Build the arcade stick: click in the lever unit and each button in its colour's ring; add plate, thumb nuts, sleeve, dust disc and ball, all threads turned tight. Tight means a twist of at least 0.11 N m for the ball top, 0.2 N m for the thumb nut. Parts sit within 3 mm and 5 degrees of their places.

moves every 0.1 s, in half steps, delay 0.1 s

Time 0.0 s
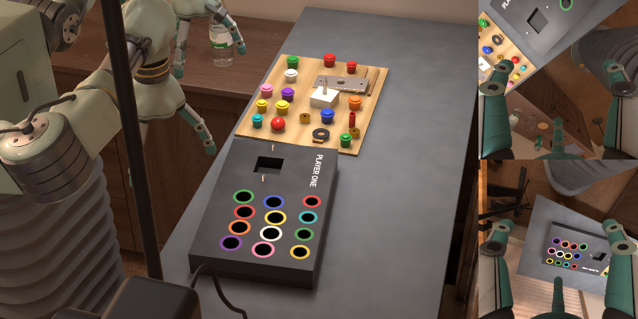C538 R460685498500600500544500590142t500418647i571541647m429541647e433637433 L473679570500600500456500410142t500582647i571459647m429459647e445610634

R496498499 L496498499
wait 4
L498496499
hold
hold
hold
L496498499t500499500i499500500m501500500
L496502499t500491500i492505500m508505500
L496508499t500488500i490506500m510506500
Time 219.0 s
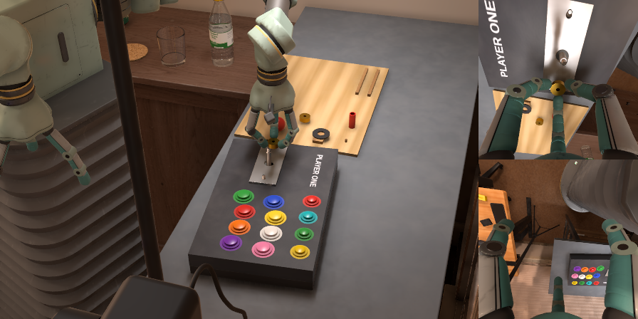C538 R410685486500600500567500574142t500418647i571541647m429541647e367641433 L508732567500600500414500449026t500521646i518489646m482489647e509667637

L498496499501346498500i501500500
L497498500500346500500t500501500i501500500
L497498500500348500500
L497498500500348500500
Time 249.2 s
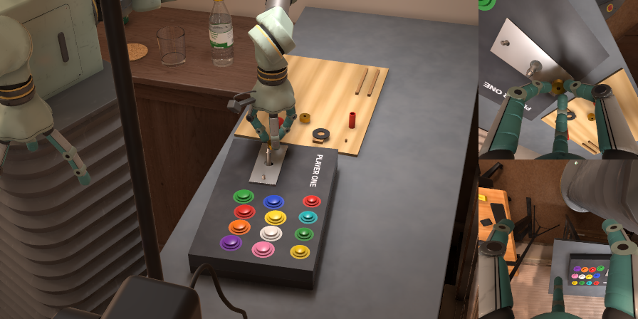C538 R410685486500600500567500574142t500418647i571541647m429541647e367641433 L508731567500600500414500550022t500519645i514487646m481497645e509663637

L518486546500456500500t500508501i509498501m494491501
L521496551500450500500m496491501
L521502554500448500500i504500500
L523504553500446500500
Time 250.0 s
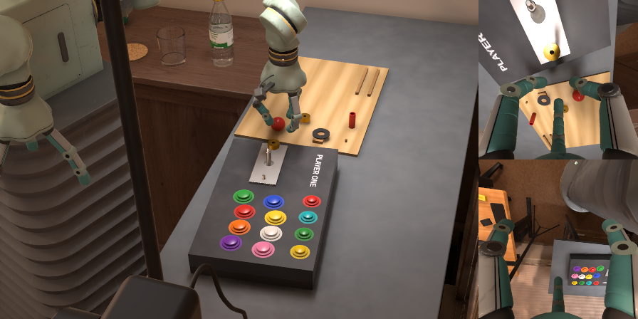C538 R410685486500600500567500574142t500418647i571541647m429541647e367641433 L514729580500600500400500507041t500529647i524485647m475486647e502662650

L521512554501448498500
L523512553500448500500
L521512551500448500500
L521512551500448500500
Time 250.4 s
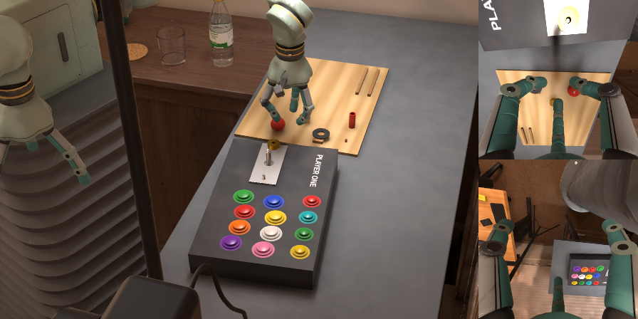C538 R410685486500600500567500574142t500418647i571541647m429541647e367641433 L519731590500600500403500475041t500529647i524485647m475486647e498662657

L521514554500448500500
L523514553500448500500
L521516554501448498500
L521516551501448498500
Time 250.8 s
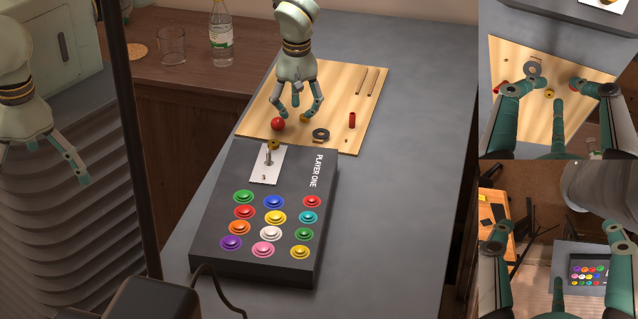C538 R410685486500600500567500574142t500418647i571541647m429541647e367641433 L522734598500600500414500449041t500529647i524485647m475486647e494662662

L520520553501448498500
L519524550500452500500
L515526539500460500500
L509528527500474500500
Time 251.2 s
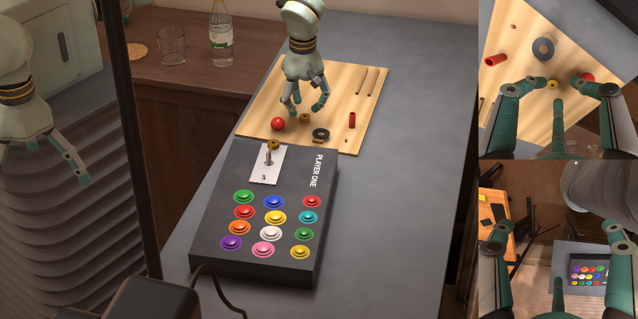C538 R410685486500600500567500574142t500418647i571541647m429541647e367641433 L526737606500600500432500427041t500529647i524485647m475486647e491662665

L505520514500486500500
L501512506
hold
hold
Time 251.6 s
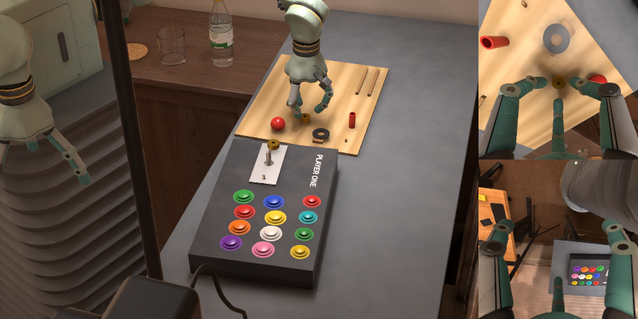C538 R410685486500600500567500574142t500418647i571541647m429541647e367641433 L528741610500600500441500419041t500529647i524485647m475486647e490662666

hold
hold
L497514500t500495500i496503500m504502500
L498530499
L498534499t500495500i496503500m504502500
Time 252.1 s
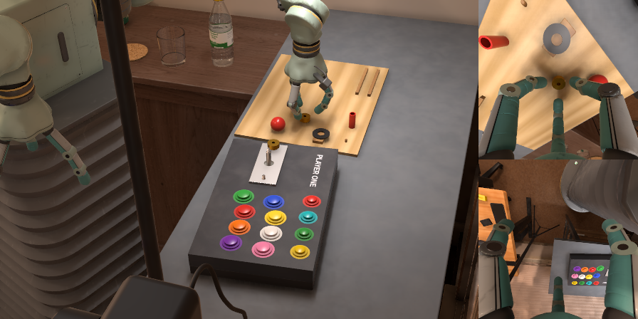C538 R410685486500600500567500574142t500418647i571541647m429541647e367641433 L528742610500600500441500419040t500528647i524485647m476486647e490662666

L498522499t500495500i496503500m504503500
Lt500495500i496503500m504503500
L497500500t500495500i496503500m504503500
Lt500495500i496503500m505502500
